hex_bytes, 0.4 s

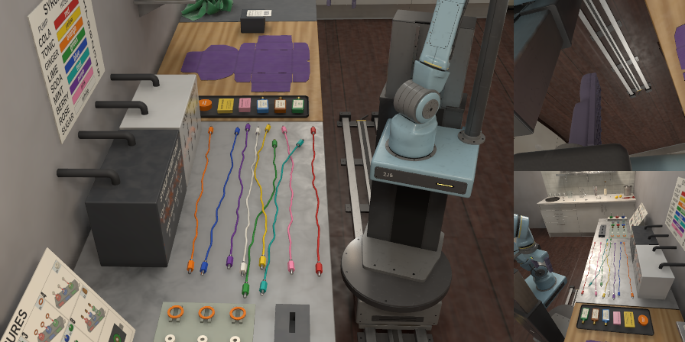R 288 720 1931, 0 100 0, -93 0 36, 72. Base. Camera 1128, -2 58 81, 100 3 0

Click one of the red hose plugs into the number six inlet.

800800800800800800000DB59CC54A
